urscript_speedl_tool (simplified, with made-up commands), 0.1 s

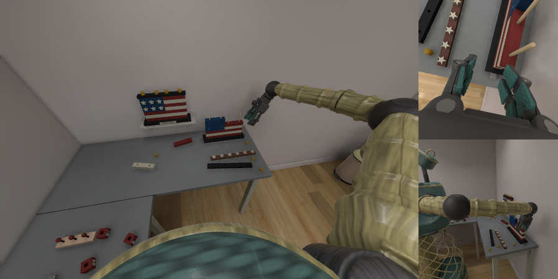R 272 556 767, -42 91 -6, -15 -1 99, 53. Base. Head -12 44. Camera 726, 0 69 72, 100 0 0

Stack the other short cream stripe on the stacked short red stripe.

speedl(in_tool([0.173, -0.096, 0.110, -0.02, 0.00, 0.10]), a=5)
rq_move(134)
set_base([0.000, 0.000, 0.00])
set_head([0.00, 0.00])
